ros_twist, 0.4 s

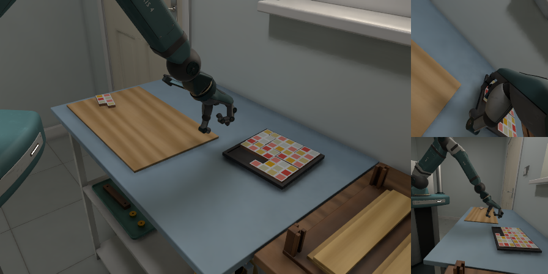R 510 368 65, 3 -3 -100, 75 66 1, 34, tips 15 13 110, 16 81 111, 7 44 74. Base. Camera 505 -426 518, -3 86 -52, 100 5 2

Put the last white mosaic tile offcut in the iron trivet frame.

twist: {linear: {x: -0.220, y: 0.141, z: 0.002}, angular: {x: 0.30, y: 0.24, z: -0.09}}
gripper: {position: 0.034}
thumb: {thumb_x: 0.000, thumb_y: 0.000, thumb_z: 0.000}
index: {index_x: 0.000, index_y: 0.000, index_z: 0.000}
middle: {middle_x: 0.000, middle_y: 0.000, middle_z: 0.000}
cmd_vel: {linear: {x: 0.000, y: 0.000}, angular: {z: 0.000}}
